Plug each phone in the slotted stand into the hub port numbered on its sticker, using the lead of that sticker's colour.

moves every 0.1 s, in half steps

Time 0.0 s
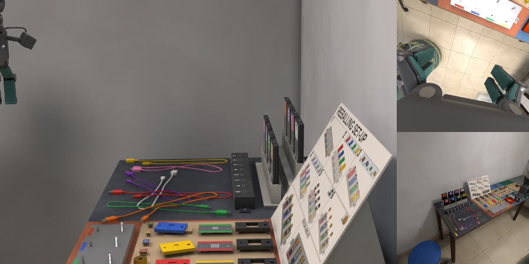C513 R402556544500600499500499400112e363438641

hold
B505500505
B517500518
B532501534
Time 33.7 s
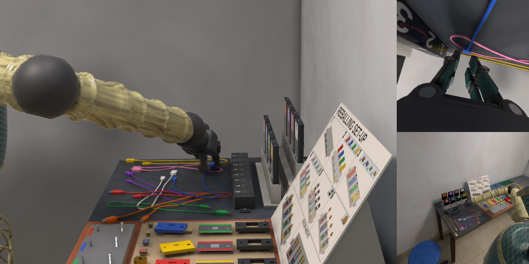C513 R503618680523548584404500527023e428545537

R500512500e500514500
Re500510500
hold
R500500500
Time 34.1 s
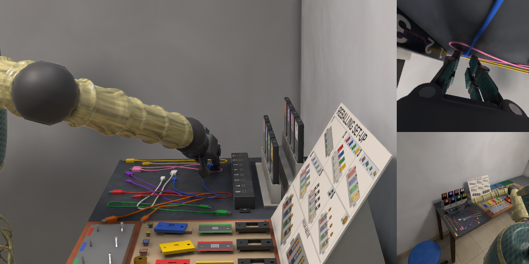C513 R503620680524547585404500527023e428547537

hold
hold
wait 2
R498502502
R498506502
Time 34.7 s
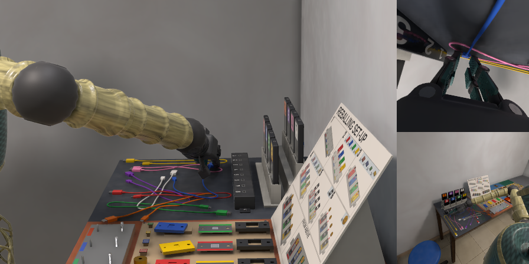C513 R503620680524547585404500527023e428548537

R500506500
R500506500
R498500502
hold
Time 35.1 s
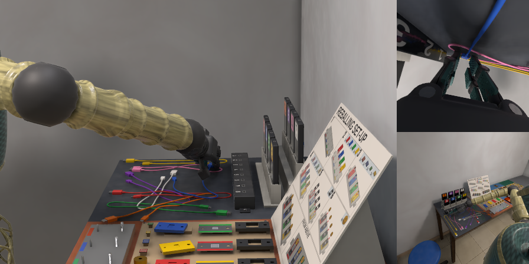C513 R502621680524547585404500527023e428548537

R500498502
hold
hold
hold
R500500500500500500478
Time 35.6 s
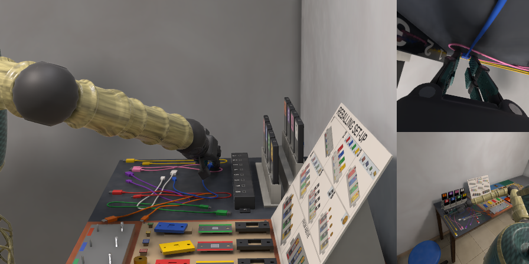C513 R503620680524547585404500527023e428548537

hold
hold
hold
hold
hold
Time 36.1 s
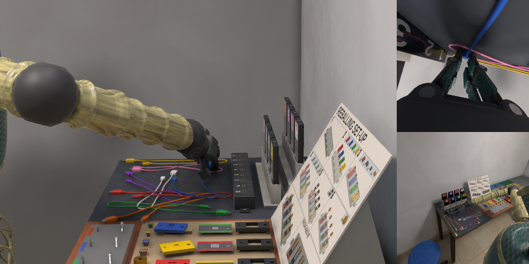C513 R503621680524547585404500527015e428548537

R500486502496498501500
R502470502492494502500
R507458505484486503500
R513452505476478505500
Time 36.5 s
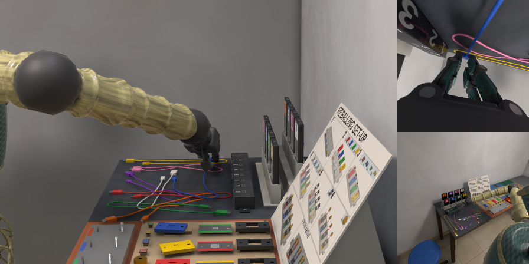C513 R504615680519552583402500522015e430541539

R517456505472474504500
R519462504474472501500
R517466505474470501500e536464544
R516470507474470501500
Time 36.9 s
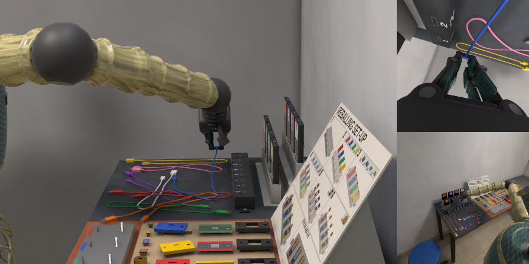C513 R507607681501568574400500501015e437530547

R516474507475468499500
R516478507475468497500
R516480507474470495500
R514482507476470493500
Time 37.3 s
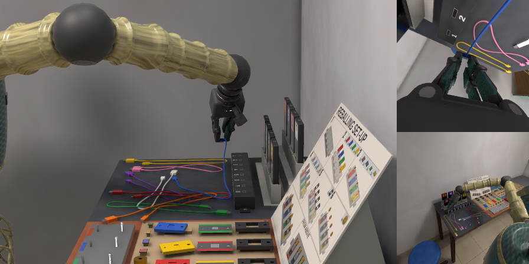C513 R511602682487580559402500478015e445522558

R512484508476468493500
R510484508476470491500e530470557
R508488511475470489500e525472552
R508490509477470488500
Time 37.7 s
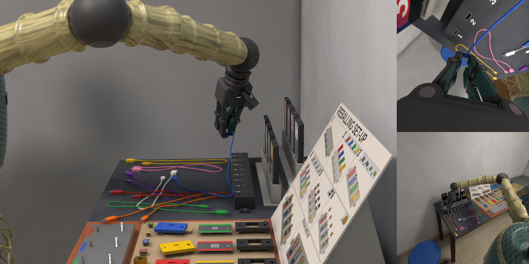C513 R513599683481590540410501456015e451516569

R507490507479470488500
R506492507479470486500
R503494505478470484500
R503496505480470484500
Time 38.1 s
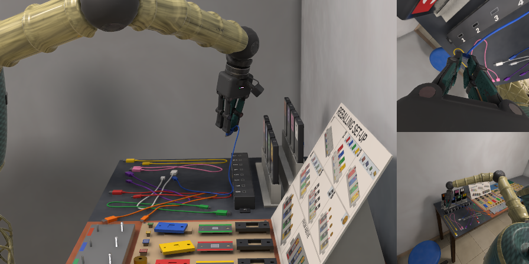C513 R515597684483596521422500437015e454509579

R501496506482470483500e506478531
R501500504482470481500
R501502504484470481500
R498502502486470480500
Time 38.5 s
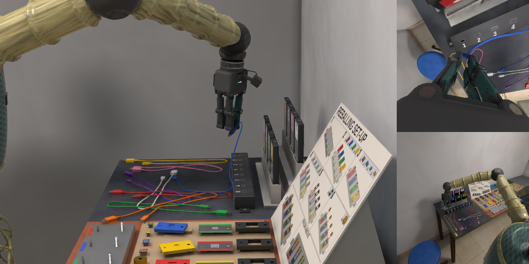C513 R515597685494600505439500421015e455503586

R494506501487470478500e498482511
R496506499487470478500
R496508499490470480500
R494510499490470480500
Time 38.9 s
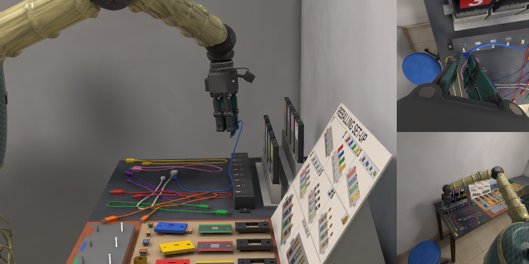C513 R515599685509600497459501409015e454499588

R493512497491470477500e493492493
R495514497493470477500
R497518495495470476500
R501520494497470474500
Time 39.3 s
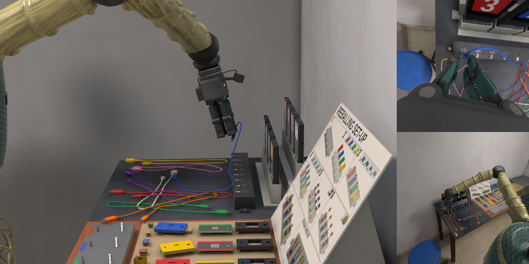C513 R514602684527596495481501402015e452497586

R507526494497474474500
R511528496498480478500e502514489
R514528497499488484500
R512526498500494488500
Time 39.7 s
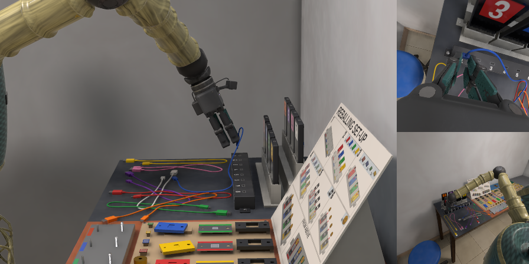C513 R516608683543590499496500400015e452499584

R506516501
R502506502
R500502500
hold
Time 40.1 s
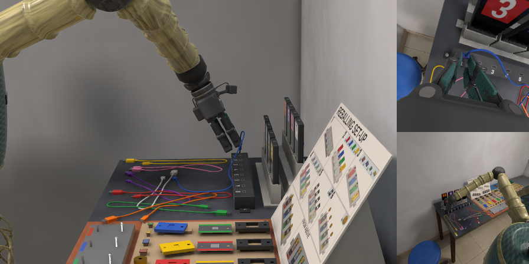C513 R517610683545589499497500400015e453500585

hold
hold
hold
R498500502
R496504503
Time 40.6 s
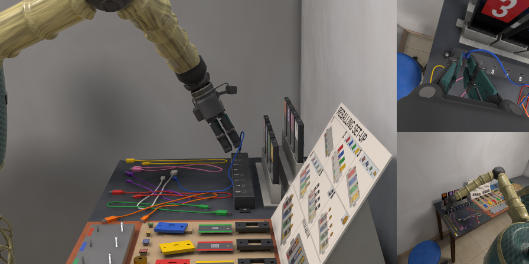C513 R517611683545589499497500400015e453500585

R496506501
R498508500
R500510500
R500514502
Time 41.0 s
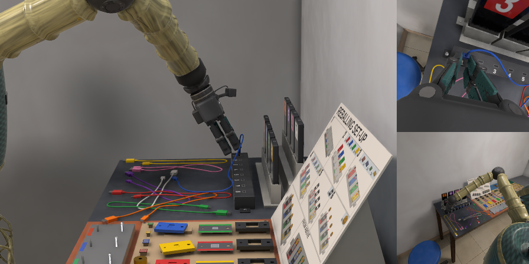C513 R516613683545589499497500400015e454501585

R500514502
R500516500
R500522500
R500528500
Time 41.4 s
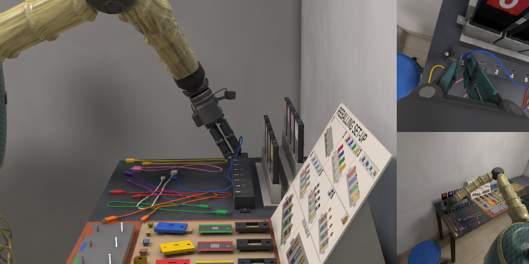C513 R516615683547588499497500400015e454502586

R500530500
R500532500
R500534500e508522500
R500530500
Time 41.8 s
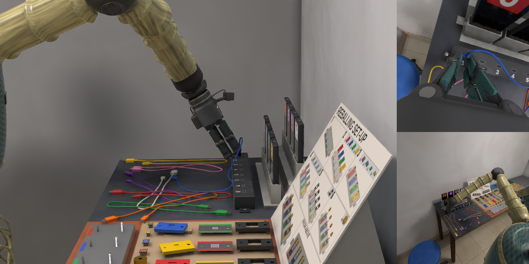C513 R516615683549587499497500400015e455503586

R500518498
R500504498
R500502500
hold
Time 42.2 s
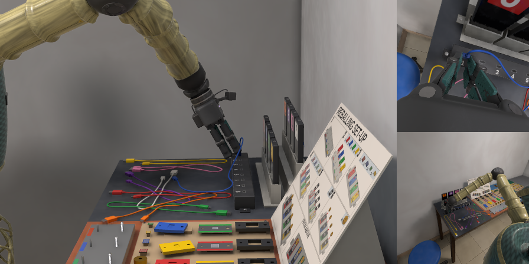C513 R516615683546589499497500400015e454502586

R498502500
hold
R500500500500500500500
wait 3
R500500500500500500511
hold
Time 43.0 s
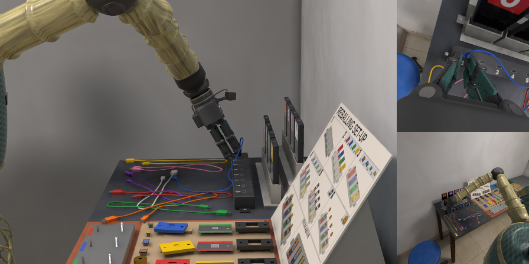C513 R516615683546589499497500400016e454502586

hold
hold
hold
hold
R490488502501500504500
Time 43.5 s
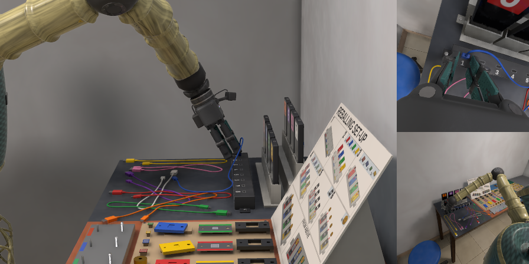C513 R516615683546589499497500400026e454502586

R482476500500502508500
R469464496499508516500
R462462494501514526500
R463466491502518530500e489494484
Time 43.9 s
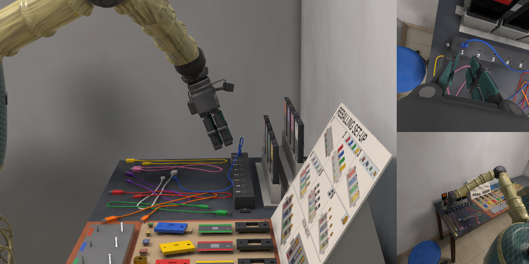C513 R510607682533595497490501401026e451498584

R467478488504522530500
R472488485504524530500
R474490485506526527500
R477494486507528525500
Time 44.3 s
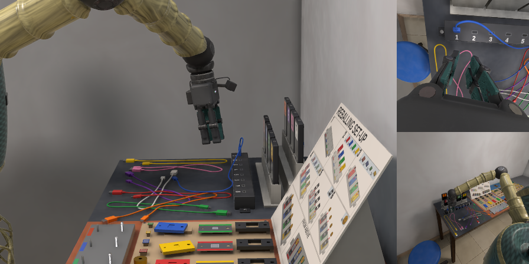C513 R504604679512599497471501404026e450499580

R478498484507528525500
R482500481509528525500e496524472
R484500481511528524500e495530466
R481502479511528522500e491526465
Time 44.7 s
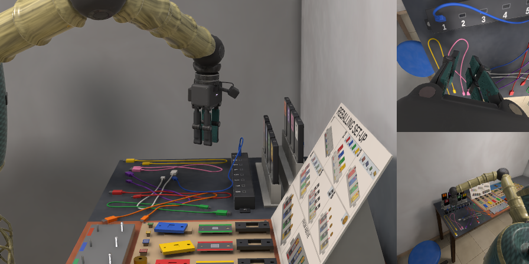C513 R500604675494600504452501412026e449503574

R482502481513528522500e488526464
R484502481513528522500e485528458
R485502479514528520500
R483504477516528519500
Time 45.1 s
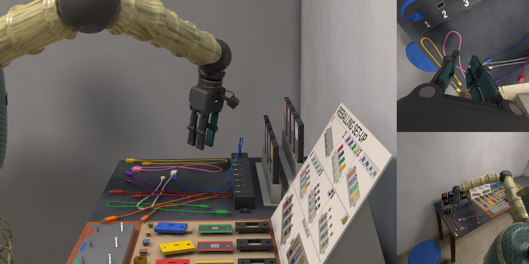C513 R496605670482597517434501425026e445509565

R483504477516530517500
R483504477516530517500
R483504477518528517500
R485506475519528514500e463544438
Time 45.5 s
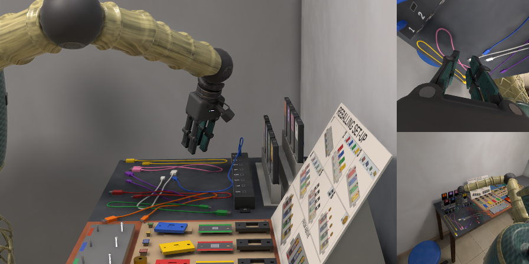C513 R492606665476591534419500442026e439515554

R484506473521528512516
R482506473521528512500
R481506475521530512500
R480508473522530510500
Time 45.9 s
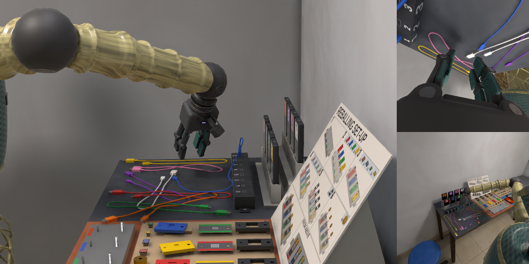C513 R489607659478582553408500462042e429524541

R480510471522528510500
R482512471524528507500
R482514473524528505500
R481514475522526506500
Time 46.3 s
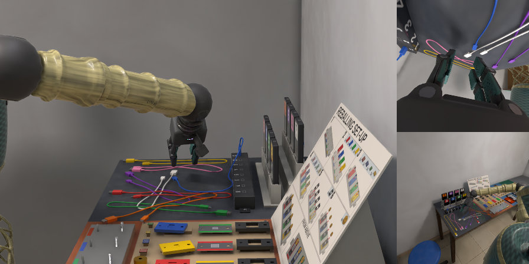C513 R485610653488570570402501482042e415535528

R481514479519522504500
R489512484513516502500
R492508489508510500500
R495504495504506501500
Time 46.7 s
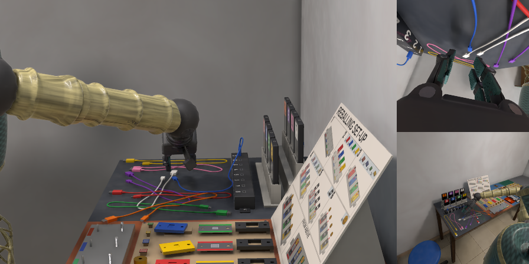C513 R482613649495563577400500493042e405541522

hold
hold
hold
R499500504504496499478
R495504507508490500500
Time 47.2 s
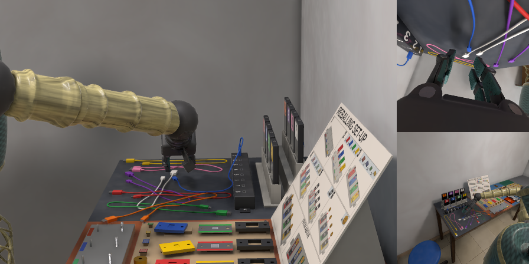C513 R482613649494562578400500493042e405542521

R493510514513482502500
R491512518517474503500
R492516520519474504500
R491520518517476505500e542516526
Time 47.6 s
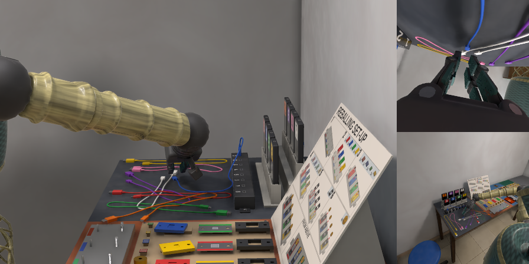C513 R480616653480552583403500476020e412543525

R494522511513482503500
R495522507507490503500
R497516505
R498508502500498500500
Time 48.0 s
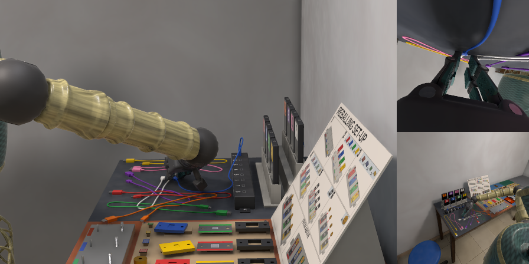C513 R479620654471547584405500468020e417545528

hold
hold
hold
R500502502500502498480
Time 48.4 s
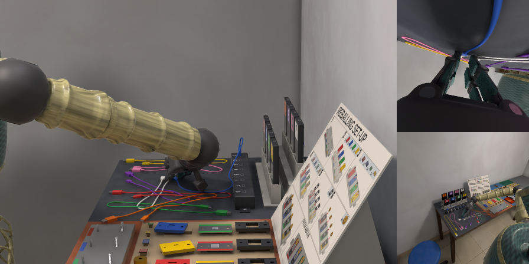C513 R479620654470546584406500467020e418545529

hold
hold
hold
hold
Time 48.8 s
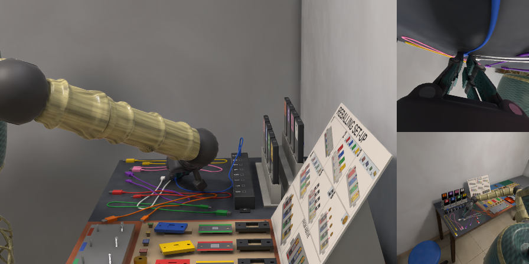C513 R479620654471546584406500467010e417545529

hold
R502490502495500497500
R507474503491496496500
R515454505484490493500
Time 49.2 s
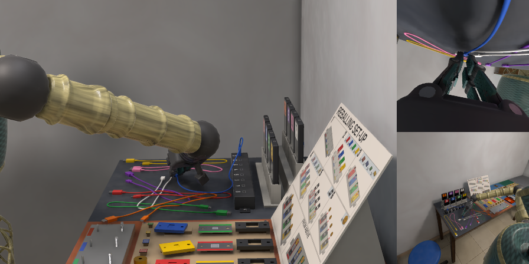C513 R480617655470551581406501465010e417543529

R526442507478486490500
R536440507473482489500
R540444506473478487500e543450540
R540448506475476487500
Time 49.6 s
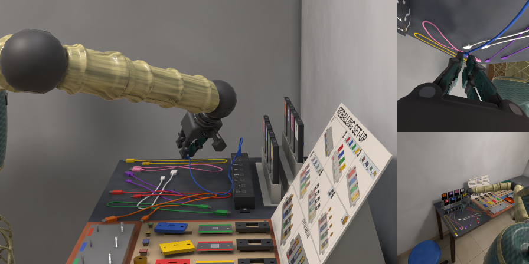C513 R488604655465567565412501452010e425533535

R540452508475476487500
R540454508474476485500
R540456508476476482500
R538458506478476480500
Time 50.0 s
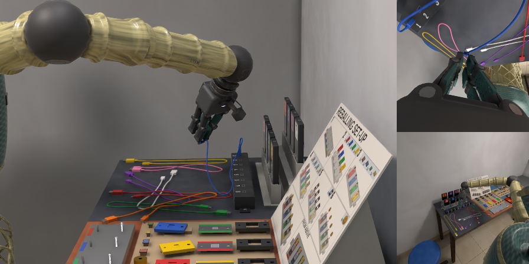C513 R497594657463581545423501437010e434521546

R538458505478476480500e528452547
R536460505478476480500e525460544
R534460505479476480500e521458543
R533464503481476477500e516458540
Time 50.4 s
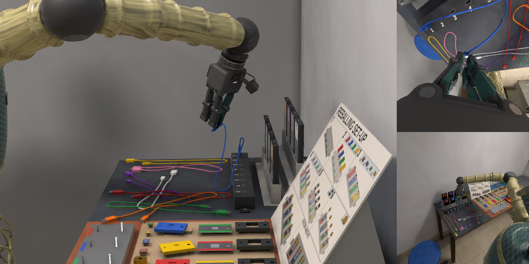C513 R505586657470592526435501424010e439512556

R533464503481476477500
R531468504483478475500
R531470502485478475500
R529472500485476475500
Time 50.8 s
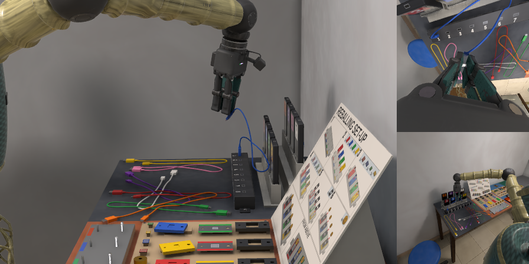C513 R513579657484598510450501414010e441504563

R529476500487476474500
R529480500488476474500
R526486499488476474500e497488505
R526490499490476473500
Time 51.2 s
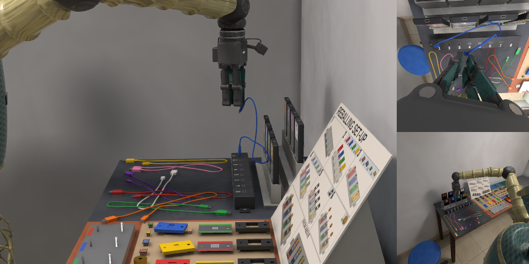C513 R519575657503600500467500406010e441499566

R526494497492476473500
R525500495492478473500
R525506495494478471500
R528512496496476470500
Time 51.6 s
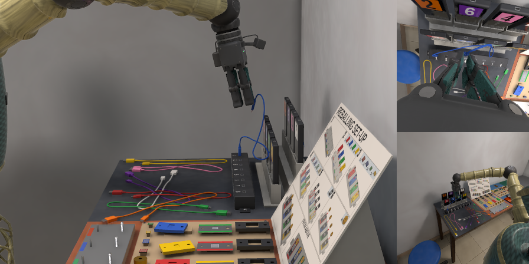C513 R525576656524597497484501401010e439497564

R529518494496476472500e492516479
R531522494497482474500e496520480
R532526496499488476500
R524526499500492482500
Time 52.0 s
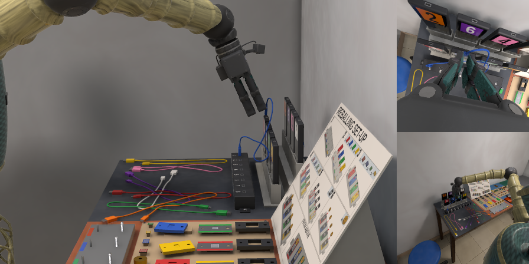C513 R532581655541591499497500400010e438501561

R516526499500496490500
R508516498
R502506502500500498500
hold
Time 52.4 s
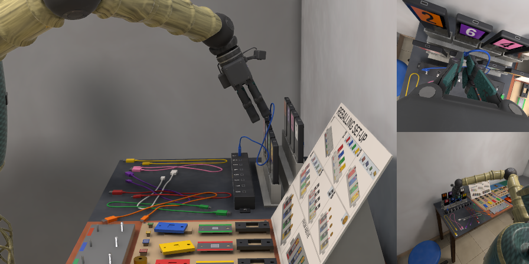C513 R533584654544590499498500400010e439502560

R498500500
hold
hold
hold
R500500502
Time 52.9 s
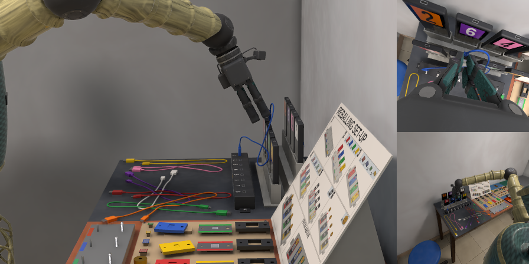C513 R533584654544590499498500400010e439502560

R500502502
R500506502
R500508500
R500510500
